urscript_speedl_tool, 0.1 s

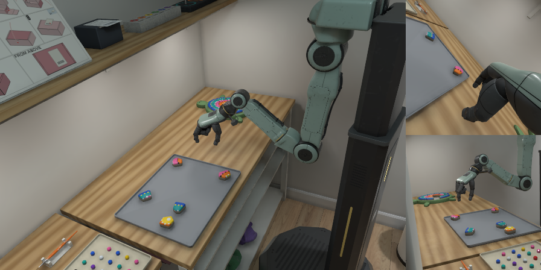R -56 806 1220, -15 98 8, -98 -16 13, 42, tips 20 14 149, 20 98 150, 8 52 89, -14 48 80. Base. Camera 893, -5 53 84, 100 9 0

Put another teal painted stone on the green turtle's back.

speedl(in_tool([0.248, 0.089, 0.013, 0.05, 0.19, -1.20]), a=5)
rq_move(163)
set_thumb([0.000, 0.000, 0.000])
set_index([0.000, 0.000, 0.000])
set_middle([0.000, 0.000, 0.000])
set_ring([0.000, 0.000, 0.000])
set_base([0.000, 0.000, 0.00])
